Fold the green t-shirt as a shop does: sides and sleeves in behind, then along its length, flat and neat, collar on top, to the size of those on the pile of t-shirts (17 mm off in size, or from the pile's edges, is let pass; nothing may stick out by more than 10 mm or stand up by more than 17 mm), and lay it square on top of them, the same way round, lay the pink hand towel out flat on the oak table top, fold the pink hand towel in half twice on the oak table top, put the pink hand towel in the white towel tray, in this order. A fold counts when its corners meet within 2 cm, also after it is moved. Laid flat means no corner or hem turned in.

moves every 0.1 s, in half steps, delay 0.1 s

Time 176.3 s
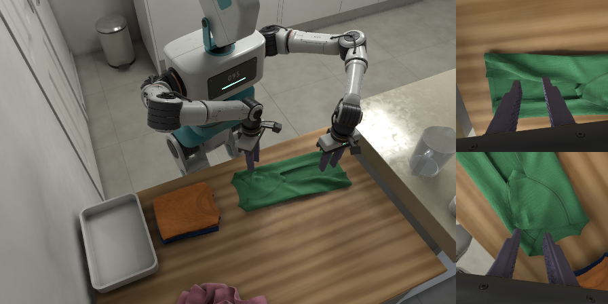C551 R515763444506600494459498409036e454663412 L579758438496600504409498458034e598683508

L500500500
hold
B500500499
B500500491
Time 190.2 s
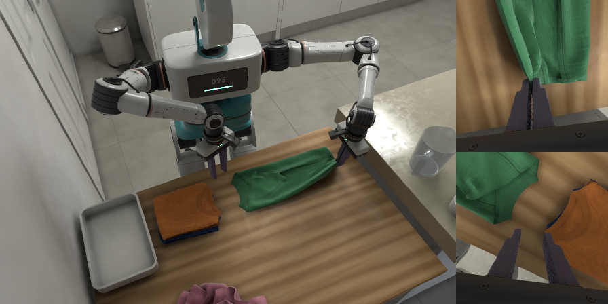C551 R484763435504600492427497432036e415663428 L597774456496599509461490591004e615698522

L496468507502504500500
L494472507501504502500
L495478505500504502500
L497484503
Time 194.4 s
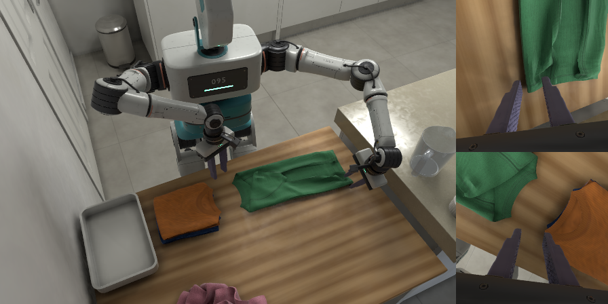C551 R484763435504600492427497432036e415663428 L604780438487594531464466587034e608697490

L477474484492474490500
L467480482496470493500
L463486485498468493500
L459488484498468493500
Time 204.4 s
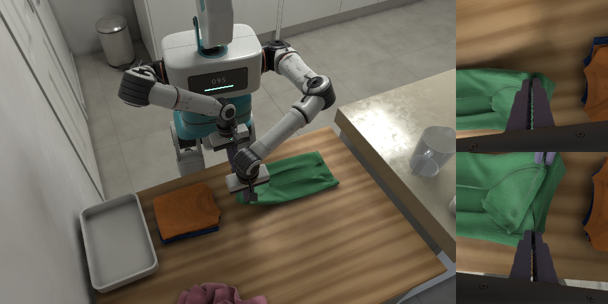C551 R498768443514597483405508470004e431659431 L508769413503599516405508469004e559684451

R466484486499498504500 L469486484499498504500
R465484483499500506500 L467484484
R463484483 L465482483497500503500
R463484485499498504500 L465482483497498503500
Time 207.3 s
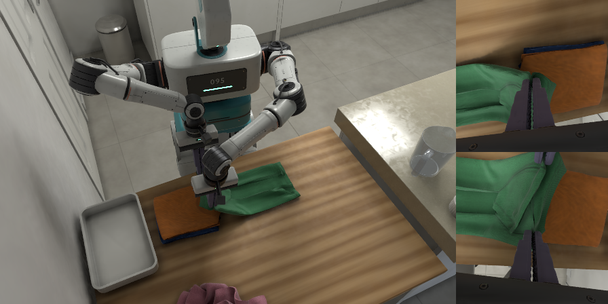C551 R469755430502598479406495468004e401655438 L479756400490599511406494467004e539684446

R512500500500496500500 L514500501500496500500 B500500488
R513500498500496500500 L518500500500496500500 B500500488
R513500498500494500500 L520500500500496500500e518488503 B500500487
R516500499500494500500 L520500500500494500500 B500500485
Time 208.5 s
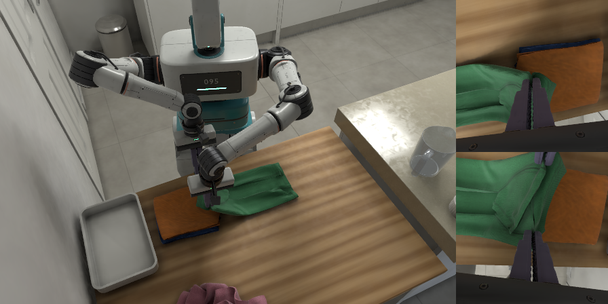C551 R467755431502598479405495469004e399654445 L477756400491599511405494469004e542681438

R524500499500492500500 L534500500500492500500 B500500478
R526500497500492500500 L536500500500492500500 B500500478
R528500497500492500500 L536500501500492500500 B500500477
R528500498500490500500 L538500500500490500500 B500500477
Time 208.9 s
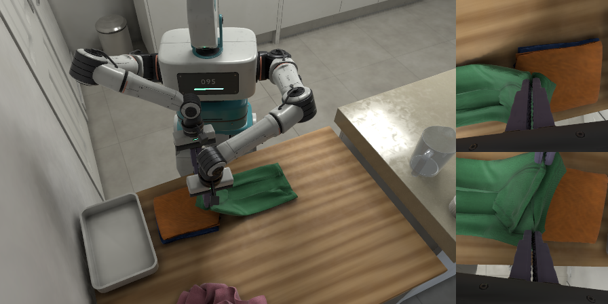C551 R466756431502598479405495470004e399655449 L476756400490599511405494470004e544680435

R528500498500490500500 L538500500500490500500 B500500476
R528500497500492500500 L538498501502492500500 B500500476
R528500497500490500500 L540498500502492498500 B500500476
R530498498500490500500 L540500501500490498500 B500500476
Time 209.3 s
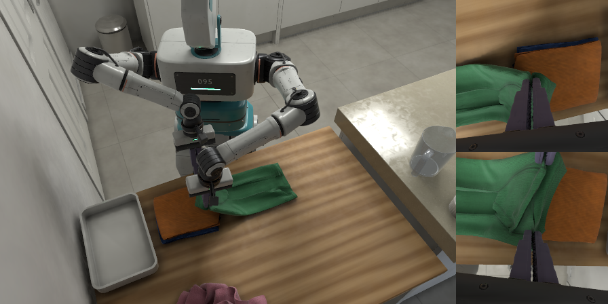C551 R466756431502598479405495470004e398656452 L476756400490599512405494470004e546679431

R530500498500490500500 L540500501500490500500 B500500475
R530500497500490500500 L540500500500490500500 B500500475
R530500496500490500500 L540500499500490500500 B500500475
R530500498500492500500 L540500500500490500500 B500500475
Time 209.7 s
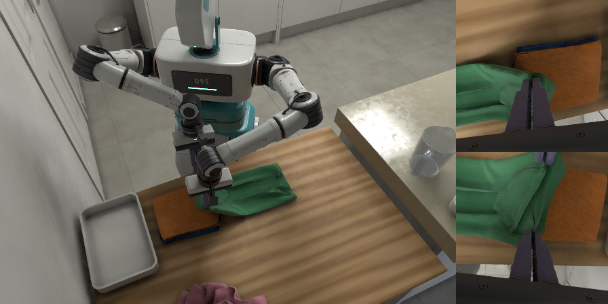C551 R466755431502598479405495470004e398657456 L475756400491599512405495470004e547678427

R532500497500490500500 L543500501500490500500 B500500475
R532500498500490500500 L543500500500490500500 B500500475
R532500498500490500500 L541500500500492500500 B500500475
R530498497500490500500 L541500501500492498500 B500500475
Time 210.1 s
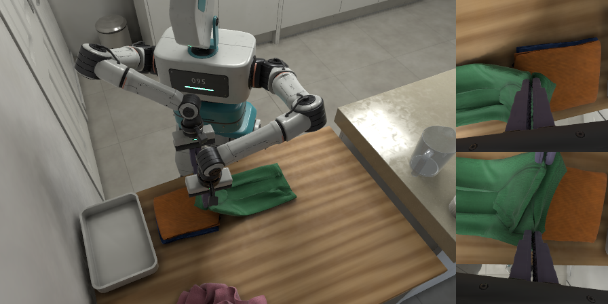C551 R466756431501598479405495470004e398659460 L475756400490599512405494470004e549677424

R530500497500490500500 L541500500500490498500 B500500476
R531500498498490501500e524498496 L541500500500490500500 B500500476
R531500498498490501500e524498495 L542500501500490500500 B500500477
R530498497500490500500e521502494 L540500501500490500500 B500500477
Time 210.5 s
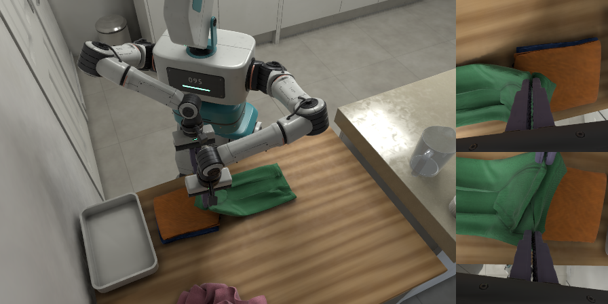C551 R466756431501598479405494470004e399660463 L475756400491599512405495470004e550677421

R529500497500492500500 L538500501500490500500 B500500477
R528500497500492500500 L538500500500492500500 B500500478
R528500496499492498500 L539500501500492500500 B500500479
R527500498500490500500 L539500500502492499500 B500500479
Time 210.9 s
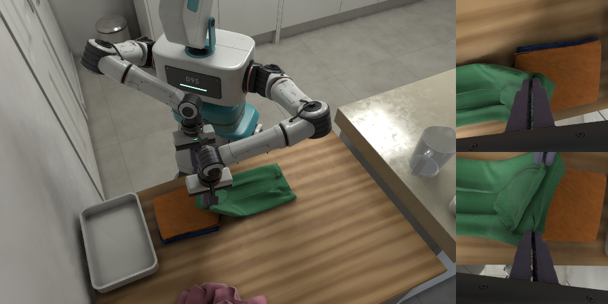C551 R466755431501598479405495470004e400660467 L476756400490599511405494470004e552678418

R527500498500490500500 L537500501502492499500e531496514 B500500479
R525500498500492500500 L535500501499492498500 B500500480
R525500498500492500500 L533500501499492498500 B500500481
R525500497500492500500 L532500499500492500500 B500500482
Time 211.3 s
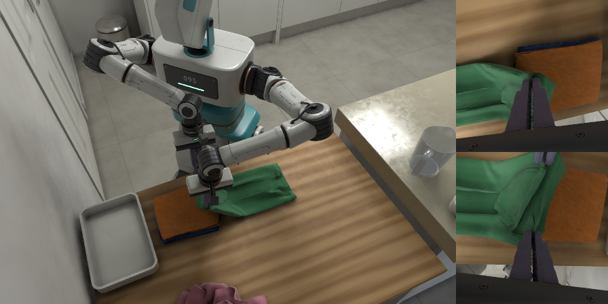C551 R466755431501598479405495470004e400662470 L476756400491599512405495470004e553677416

R523500498500492500500 L530500499500492500500 B500500483
R521500498500494500500 L531500500500492500500 B500500484
R521500498500494500500 L530500501500494500500 B500500485
R521500498500494500500 L527500500500494500500 B500500486
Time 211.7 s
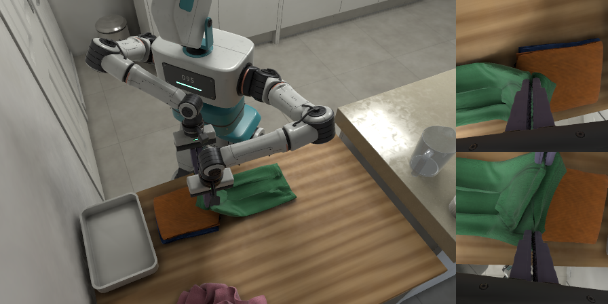C551 R467756431502598479405495469004e401663472 L477756400490599512405495469004e554679414

R519498497500494500500 L525500500499494498500 B500500486
R516500500500494500500 L525500500499494498500 B500500487
R516500500500494500500 L523500501500494500500 B500500489
R517500497500494500500 L522500502500494500500 B500500490
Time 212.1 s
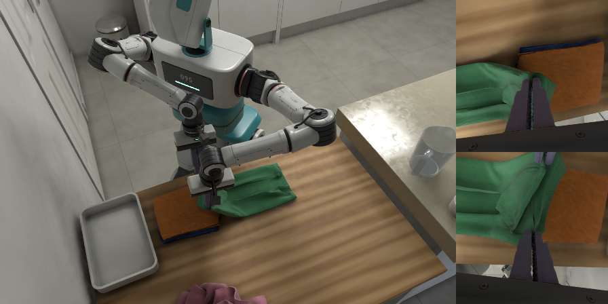C551 R467755431502598479405495468004e402664475 L477756400491599511405495468004e556680413

R515500498500496500500 L519500501500496500500 B500500491
R512500500500496500500 L516500500500496500500 B500500492
R512500500498496501500 L516500500 B500500493
R511500498 L514500501500496500500 B500500494
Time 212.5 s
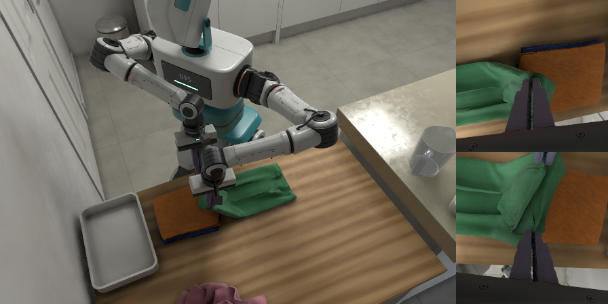C551 R468756431502598479405495468004e402665475 L478756400490599511405495468004e556681413

R509498499500498500500 L512500500 B500500495
R507498500 L509500499 B500500496
R506500499500498500500 L507500500500498500500
R504502500500498500500 L507500500 B500500499
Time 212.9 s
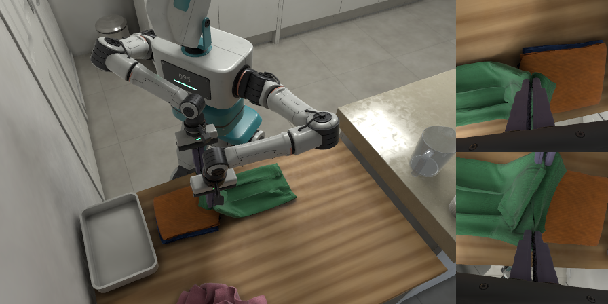C551 R469755431502598479405495468004e403665476 L479756400490599511406495468004e557682413

R504500500500498500500 L507500500
R503500501 L504500500
L503500501500498500500
L502500499
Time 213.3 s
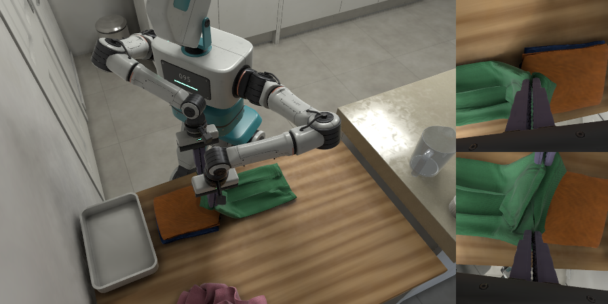C551 R469755431502598479406495467004e404665476 L480756400490599511406494467004e559683413

R500500500
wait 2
R494498499 L493498497
R487496494 L487496494
R477494491 L479494492
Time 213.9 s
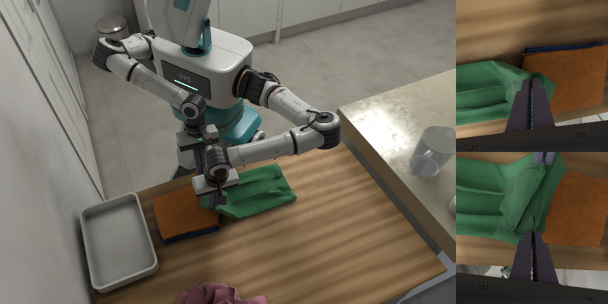C551 R469755430502598479406495467004e403665476 L480756400490599511406495466004e558683413

R472492489499500503500 L473492491499500503500
R468490490 L468490487
R466490488 L467490485
R464490487499500503500 L465490486498500501500
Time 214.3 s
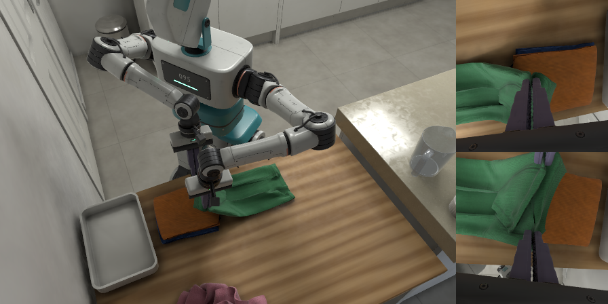C551 R463754428501598478406494467004e400665477 L474754398489599511406493466004e554681411

R463490486 L465490486
R465490486499500503500 L465488486499500503500
R465490486 L465490486499500503500
R465490486499500503500 L465490486
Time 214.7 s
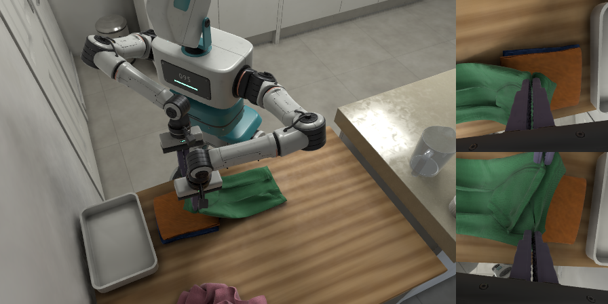C551 R456752425500598478406493467004e395665479 L467752395488599511406493466004e546679409

R465490486 L465490486498500501500
R465490486499500503500 L465490486498500504500
R465488486 L465490486
R465488486499500503500 L464488485
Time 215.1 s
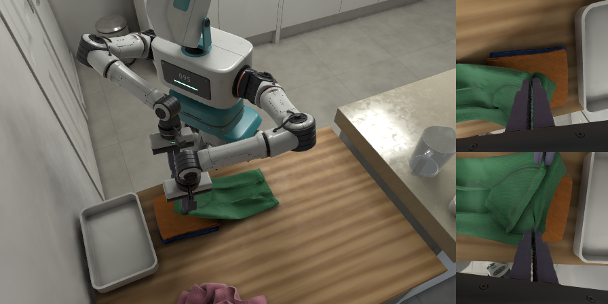C551 R448749422499598478406491467004e390665481 L459750392487599510406491466004e540678407

R464490487 L464488485498500501500
R464490487498498504500 L465490486
R464488485 L465490486498500504500
R465488486498500504500 L465488486
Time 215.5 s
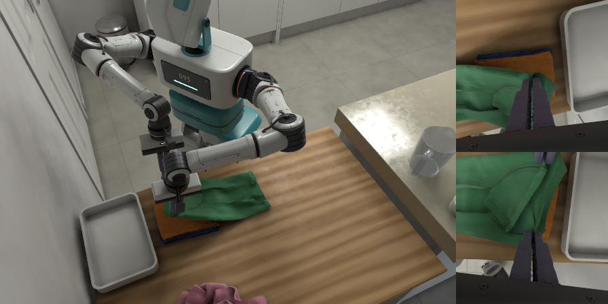C551 R440747419497597477406490466004e386665483 L451747389486599510406490466004e532676406

R465488486 L465488486498498504500e471492499
R464488487499500506500 L465488486499498506500e471492499
R464488487499500506500 L464488485499500506500
R465488486 L465488486498500504500
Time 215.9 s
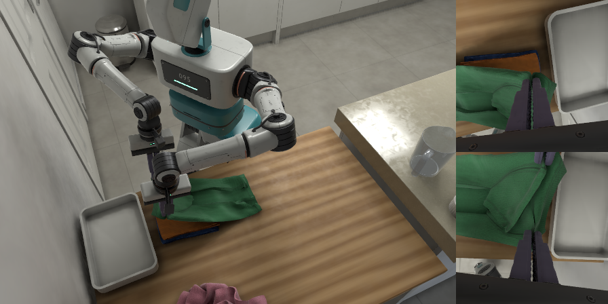C551 R433745416495597476407487466004e384665484 L444745386483598509407487466004e526675405

R464488485498500504500 L465488486498500504500
R465488486499500506500 L465488486498500504500
R465486486499500506500 L465488486498500504500
R464488487499500506500 L464488485497500507500
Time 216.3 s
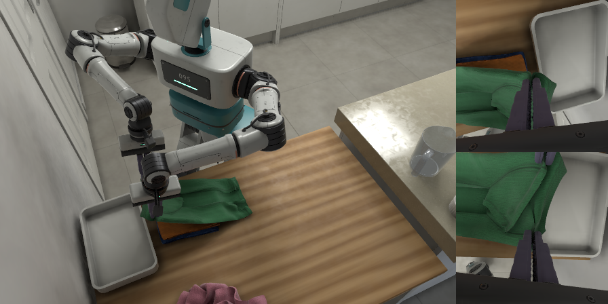C551 R425742413492597475407484466004e381664486 L436742383480598508407484466004e519675405

R464488487498500504500 L464488485
R468488487498500504500 L468488487498500504500
R469490489 L469490489498500504500
R476492492499500503500 L477492491
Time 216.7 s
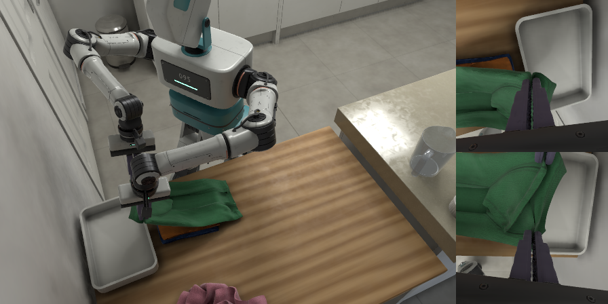C551 R418739410490596474408481466004e379664487 L429739380477597507408481467004e513675406

R484494493499500503500 L484494493
hold
R497500499 L497500499
R500500500
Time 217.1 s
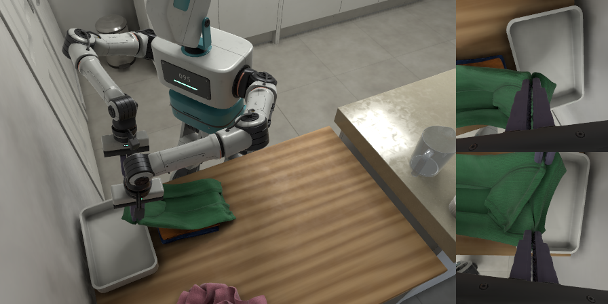C551 R414738409488596473408479467004e379665488 L425738379476597506408480467004e509676406

hold
hold
hold
hold
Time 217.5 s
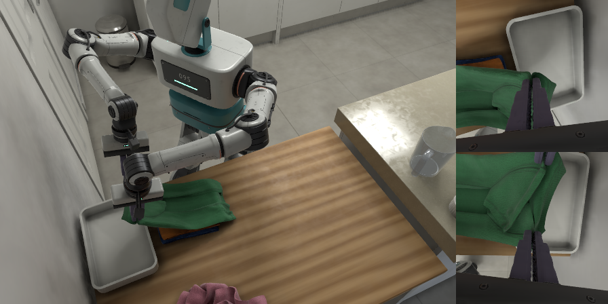C551 R414738409488596473408479467004e379665488 L425738379476597506408480467004e509676406

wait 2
R497496499 L499496498
R494494499 L495492496499500503500
R491488496499500503500 L491488496
R488486496 L488486496499500503500
R485484495499500503500 L485484495499500503500
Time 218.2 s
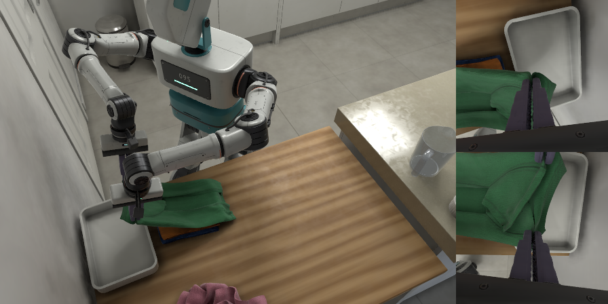C551 R413737409488596473408479467004e378664488 L424737378475597506408478467004e509675406

R485482495498500504500 L484482493499500503500
R485480495 L484482493498500504500
R485482495500500504500 L485482495
R484482493 L487482494
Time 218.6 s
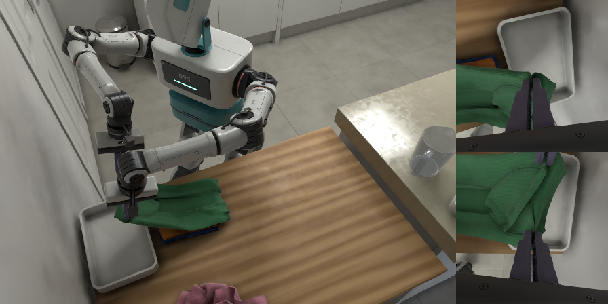C551 R410733407486595472409477467004e378663489 L420733377473596505409476467004e506675407

R487484494498500504500 L487484494499500503500
R489488498 L490488495
R492492498 L493492497
L496496498498500501500
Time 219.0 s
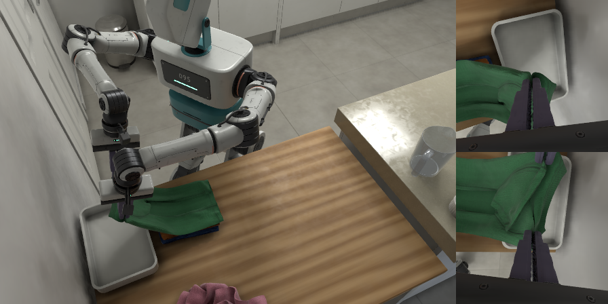C551 R407729406484594472409474467004e379662490 L418729376472596505409475467004e502674408

hold
L500500500
hold
hold
